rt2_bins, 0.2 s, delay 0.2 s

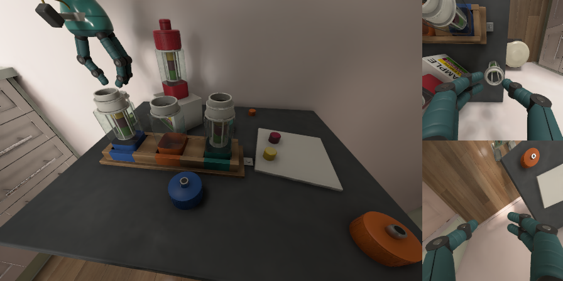R 415 -372 230, 2 3 -100, 35 94 4, 51, tips 0 -35 145, 12 34 147, -12 34 146. L 449 389 136, -1 0 -100, -19 98 0, 32, tips 0 25 146, 12 -24 147, -12 -24 146. Base. Head 20 40. Camera 188 29 245, 72 26 -64, 34 -94 0

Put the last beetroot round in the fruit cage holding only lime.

0 128 128 128 128 128 128 151 128 128 128 128 128 128 128 128 128 118 92 134 128 128 125 190 128 128 128 128 128 128 128 128 128 128 128 128 128 128
